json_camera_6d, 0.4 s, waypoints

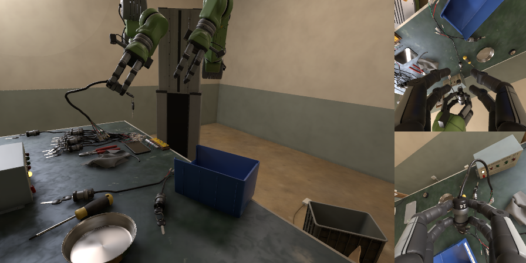R -235 -136 628, -36 88 -30, -48 10 87, 23, tips 18 -19 146, 18 20 146, -18 22 146, -18 -21 146. L -47 -177 670, -45 89 1, 20 11 -97, 36, tips 18 26 147, 18 -26 146, -18 -26 146, -18 26 146. Camera 416, 5 -95 -31
{"right": {"position": [-0.235, -0.136, 0.628], "rotation": [-0.800, -0.462, -0.382, -0.476, 0.104, 0.873], "gripper": 0.023, "thumb": [0.018, -0.019, 0.146], "index": [0.018, 0.020, 0.146], "middle": [-0.018, 0.022, 0.146], "ring": [-0.018, -0.021, 0.146]}, "left": {"position": [-0.047, -0.177, 0.670], "rotation": [0.871, 0.433, 0.231, 0.203, 0.110, -0.973], "gripper": 0.036, "thumb": [0.018, 0.026, 0.147], "index": [0.018, -0.026, 0.146], "middle": [-0.018, -0.026, 0.146], "ring": [-0.018, 0.026, 0.146]}}

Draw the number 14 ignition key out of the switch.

{"right": {"position": [-0.171, -0.133, 0.647], "rotation": [-0.954, -0.132, -0.271, -0.298, 0.278, 0.913], "gripper": 0.008, "thumb": [0.018, -0.008, 0.142], "index": [0.018, 0.003, 0.139], "middle": [-0.018, 0.007, 0.141], "ring": [-0.018, -0.006, 0.141]}, "left": {"position": [-0.046, -0.177, 0.670], "rotation": [0.871, 0.433, 0.231, 0.203, 0.110, -0.973], "gripper": 0.037, "thumb": [0.018, 0.026, 0.147], "index": [0.018, -0.026, 0.147], "middle": [-0.018, -0.026, 0.147], "ring": [-0.018, 0.026, 0.147]}}
